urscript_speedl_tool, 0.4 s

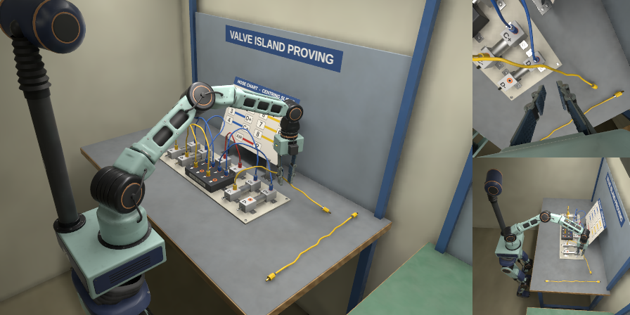R 203 762 1222, 1 100 -1, 95 0 32, 30. Base. Camera 899, 1 48 88, 100 -2 0

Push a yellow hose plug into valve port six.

speedl(in_tool([-0.051, 0.112, 0.007, -0.06, -0.37, -0.63]), a=5)
rq_move(200)
set_base([0.000, 0.000, 0.000])
